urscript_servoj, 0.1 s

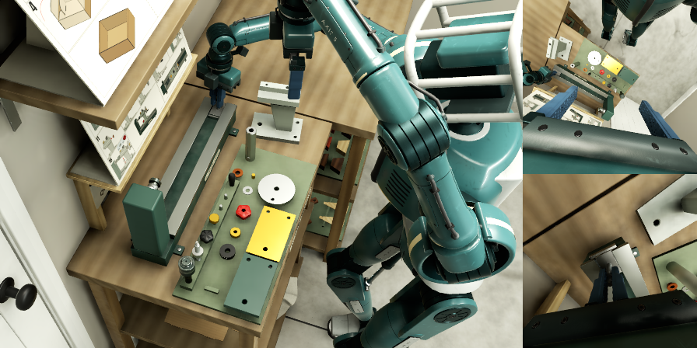R joints 60 63 -64 82 81 -82 -41, 496 -414 86, 6 9 -99, -84 55 0, 9. L joints 153 -5 -111 54 155 -109 58, 349 -50 563, 0 0 -100, 0 100 0, 110. Torso joints 450. Base. Camera 456 743 1324, -5 -59 -80, -100 3 4
servoj([1.0498, 1.0956, -1.1200, 1.4239, 1.4190, -1.4367, -0.7140]) # right
rq_move(234) # right
servoj([2.6712, -0.0893, -1.9457, 0.9423, 2.7127, -1.9046, 1.0145]) # left
rq_move(0) # left
set_torso([0.450])
set_base([0.000, 0.000, 0.0000])

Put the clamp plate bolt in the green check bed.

servoj([1.0725, 1.0185, -1.1231, 1.4380, 1.3838, -1.4678, -0.6289]) # right
rq_move(254) # right
servoj([2.6738, -0.0855, -1.9448, 0.9491, 2.7136, -1.9021, 1.0164]) # left
set_base([0.000, 0.000, 0.0004])
